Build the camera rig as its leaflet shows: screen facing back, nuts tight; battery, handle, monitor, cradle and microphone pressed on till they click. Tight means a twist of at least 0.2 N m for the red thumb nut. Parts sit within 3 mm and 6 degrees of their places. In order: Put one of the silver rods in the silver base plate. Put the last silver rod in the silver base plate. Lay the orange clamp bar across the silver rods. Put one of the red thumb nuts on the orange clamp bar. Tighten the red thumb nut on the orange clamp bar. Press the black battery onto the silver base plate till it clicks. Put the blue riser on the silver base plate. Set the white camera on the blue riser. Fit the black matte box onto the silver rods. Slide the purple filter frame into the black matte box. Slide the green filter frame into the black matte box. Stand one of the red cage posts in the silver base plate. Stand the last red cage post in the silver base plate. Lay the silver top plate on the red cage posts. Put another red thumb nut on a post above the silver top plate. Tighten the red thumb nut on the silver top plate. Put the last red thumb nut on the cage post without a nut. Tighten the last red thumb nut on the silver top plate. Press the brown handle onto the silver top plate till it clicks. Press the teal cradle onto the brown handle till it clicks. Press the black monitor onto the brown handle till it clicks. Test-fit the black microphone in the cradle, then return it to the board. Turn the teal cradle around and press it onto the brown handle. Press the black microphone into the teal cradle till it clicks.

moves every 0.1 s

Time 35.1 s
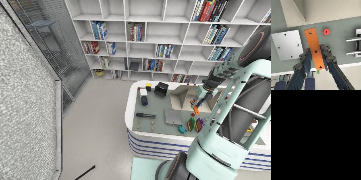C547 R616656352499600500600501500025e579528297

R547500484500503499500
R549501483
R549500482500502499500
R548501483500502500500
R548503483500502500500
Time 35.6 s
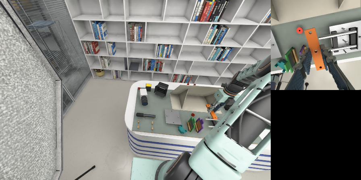C546 R642657342499600499600501496025e592534292

R547507484500502500500
R546512484500503499500
R543518485500503499500
R536526487500503499500
R527531490501503499500
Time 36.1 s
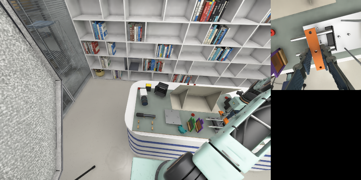C547 R665667334499600499600501491025e606548290

R515526495501502499500
R506519498500502499500
R501510500
hold
hold
hold
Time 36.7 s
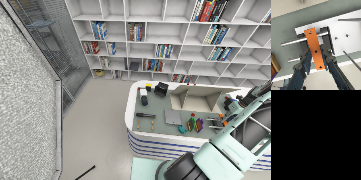C547 R668674333500600500599500488025e609554291

hold
R500502501
R500504501
R500505501
R500505500
R500505500
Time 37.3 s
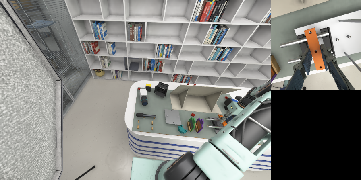C547 R668676334500600499599500488025e610556292

R500506500
R500506500
R499506500
R500505500
R500505500
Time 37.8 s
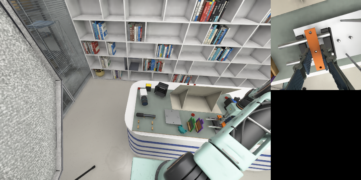C547 R668679334500600499599500488025e611558292

R500505500
R500506500
R500505500
hold
hold
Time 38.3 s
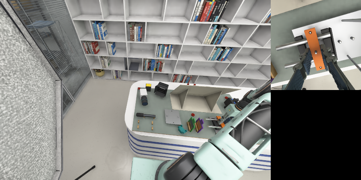C547 R668682334500600500599500488025e611559293

R500500500500500501515
R500500500500500501511
hold
hold
hold
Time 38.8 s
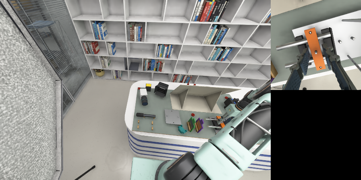C547 R668681334499600500599501488036e611560292

R500494500
R500484500
R497470502501499499500
R492460503502498500500
R482457506502498500500
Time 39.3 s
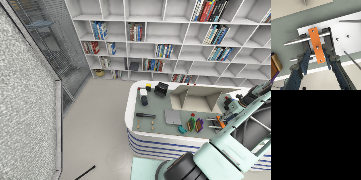C547 R666670335500600501599501490036e608551290

R471462509502498501500
R461471514502498501500
R455480516501498501503
R451489518501498501500
R449495518501498501500
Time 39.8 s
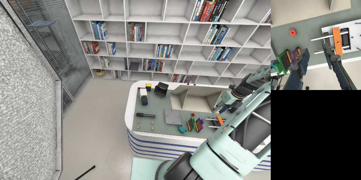C547 R645655342499600505600501493039e595534289

R449498517502498501500
R450499517502498501500
R450500518502498501500
R451500519
R450500520501498500500
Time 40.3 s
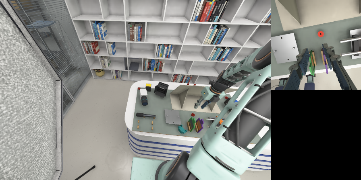C546 R617655352498600508600502496039e582527292

R450500521502498500500
R452500522502498501500
R453500524502498501500
R453500525
R453500527502498500503
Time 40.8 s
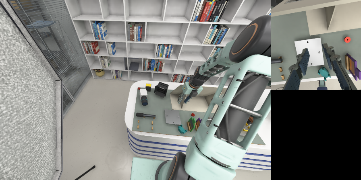C547 R591655364498599511600502500039e570524298

R454500529
R457500529502498501500
R456500531502498501500
R458500532502498500500
R459500533502498500500
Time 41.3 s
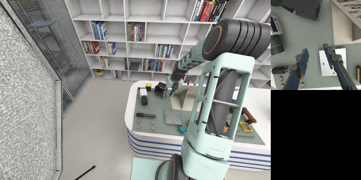C546 R567655381498599514600502504042e559528306

R460500535503498501500
R461500536
R462500537502498500500
R462500538502498500500
R463500539503498500500
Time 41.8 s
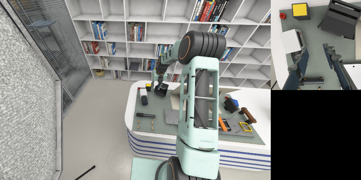C547 R546655401497599516600502507042e549537317

R464501539503498500500
R463502539503499500503
R464506538503499500500
R465511537503498500500
R469521534503498500500
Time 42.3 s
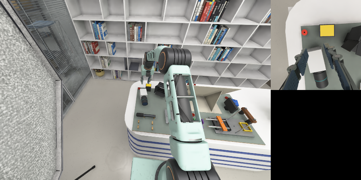C547 R526658422497598520599501510045e538554328

R471531531503497500500
R479539523503497500500
R487543515504498500500
R493537508
R497527503503499501500
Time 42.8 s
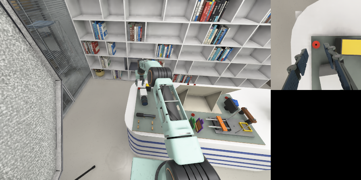C547 R516677433497597523599500514045e531577336

R500514501
R501505500
R500501500500500500500
hold
hold
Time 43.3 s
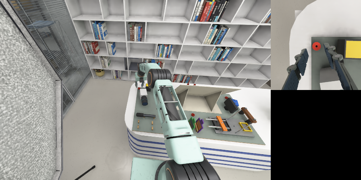C547 R516681433496597525599500515045e531579336

R501504502
R500509504
R500516504
R500518504
R500517503
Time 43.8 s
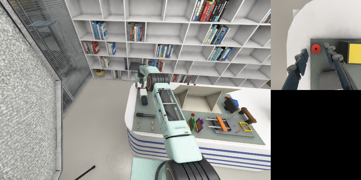C546 R516687435496597525599501515045e531587337

R500514502
R500509500
hold
R500500500
R500500501500500500468
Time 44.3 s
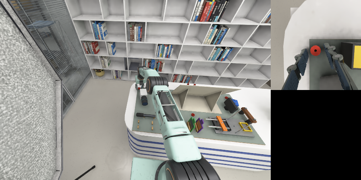C546 R516691435496597525599501515045e531590337

hold
hold
hold
hold
hold
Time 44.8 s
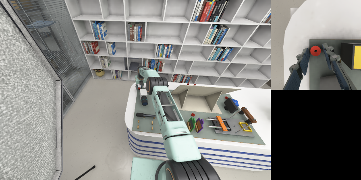C547 R516691435496597525599501515032e531591337

hold
hold
hold
hold
R500490500
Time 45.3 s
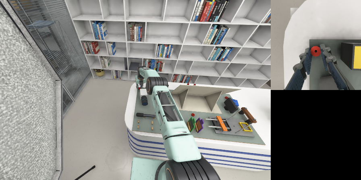C547 R516691435496597525599501515024e531591337

R500479500
R502464499500501500500
R504456496
R509451491499502500500
R514452484499502500500
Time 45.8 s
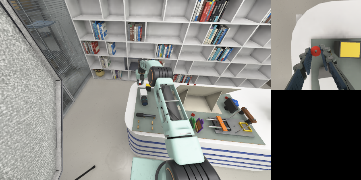C547 R518672434496597526599501513024e532572335

R522458476499502500500
R527467470499502500500
R532479465499502500500e522454478
R535487462499502500500
R537494460499502500500
